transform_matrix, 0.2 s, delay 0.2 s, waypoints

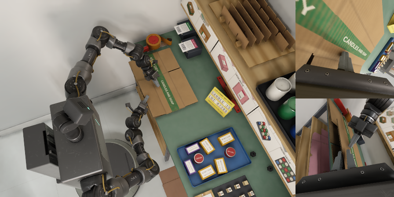R 432 275 39, 62 74 -27, 37 3 93, 13. L 532 350 27, 31 -51 -80, 40 -70 59, 0. Base. Camera 285 -373 1535, 9 39 -91, 96 -29 -3
right matrix: -0.693 0.374 0.616 0.432 0.673 0.030 0.739 0.275 0.258 0.927 -0.272 0.039; gripper: 0.013
left matrix: 0.864 0.398 0.308 0.532 0.503 -0.699 -0.509 0.350 0.013 0.594 -0.804 0.027; gripper: 0.000
base: 0.000 0.000 0.000

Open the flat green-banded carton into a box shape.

right matrix: -0.692 0.375 0.617 0.434 0.674 0.029 0.738 0.276 0.259 0.927 -0.273 0.040; gripper: 0.000
left matrix: 0.865 0.401 0.300 0.529 0.501 -0.699 -0.511 0.350 0.004 0.592 -0.806 0.019
